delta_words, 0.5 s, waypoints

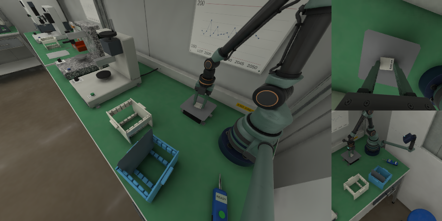R 185 432 444, -1 100 1, 85 1 -53, 39. Camera 1326, 0 74 68, 100 0 0

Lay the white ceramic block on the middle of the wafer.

R left 1 up 5 away 1 open 15
